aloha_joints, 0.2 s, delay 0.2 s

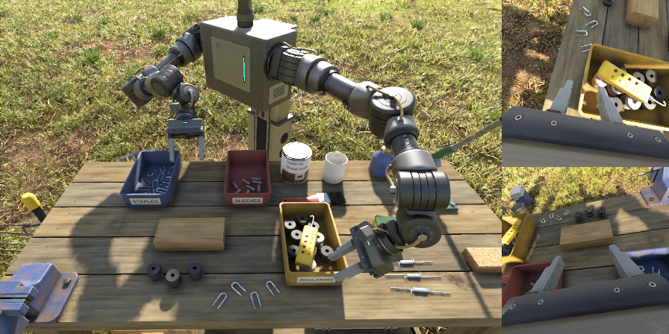R joints 70 -4 -68 105 -70 -54 -61, 498 188 181, 53 63 -57, 77 -64 0, 80. L joints 103 80 -121 50 -61 51 -155, 444 708 100, 46 -45 -77, -71 -71 0, 42. Torso joints 764. Camera 843 809 711, -55 -54 -64, -70 71 0
[1.802, 1.399, -2.116, 0.870, -1.069, 0.894, -2.713, 0.38, 1.229, -0.067, -1.182, 1.827, -1.225, -0.939, -1.065, 0.73, 0.764]

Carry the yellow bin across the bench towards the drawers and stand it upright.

[2.039, 1.355, -2.191, 0.780, -1.342, 0.864, -2.860, 0.73, 1.229, -0.067, -1.182, 1.825, -1.224, -0.938, -1.067, 0.73, 0.764]
